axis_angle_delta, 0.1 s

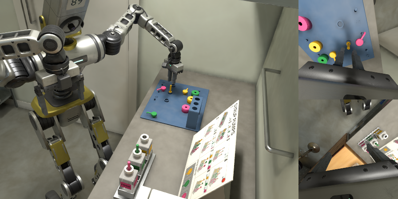R 364 -175 404, 0 0 -100, 0 100 0, 110. L 165 546 96, 0 0 -100, -100 8 0, 24. Base. Camera 1006 -431 920, -58 55 -60, 67 74 5

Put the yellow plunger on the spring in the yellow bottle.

left position: 0.0 0.0 -1.3
